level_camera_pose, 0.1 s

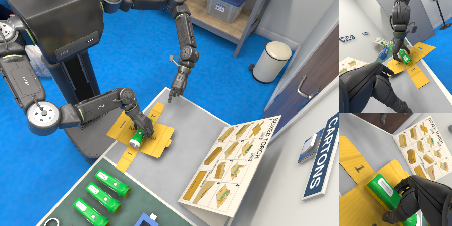R -54 889 463, -9 97 -21, 92 0 -39, 56, tips 13 5 105, 17 73 106, 4 74 106, -11 74 103, -23 74 92. L 80 834 632, -12 98 -17, 32 20 93, 61, tips 13 10 103, 13 -89 104, 5 -37 62, -8 -34 55, -18 -33 50. Base. Camera 917, 6 84 53, 100 -8 0
R487722366491597479592500461056t500500500i500500500m500500500r500500500l500500500 L520709408488598483532520593061t500500500i500500500m500500500r500500500l500500500 B500500500

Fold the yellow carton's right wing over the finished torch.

R487719366491597479592500461057l500502500 Lt500499500i499500500m500500499r499500500
